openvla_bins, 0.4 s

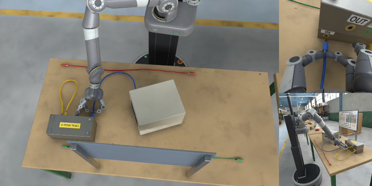R -293 119 1627, -13 89 43, -99 -9 -12, 3, tips 0 -16 159, 30 92 177, 0 10 161, -30 92 177. Base. Camera 2408, -3 -40 -91

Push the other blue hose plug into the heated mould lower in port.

128 129 128 124 127 127 0 128 128 128 128 128 128 128 128 128 128 128 128 128 128 128
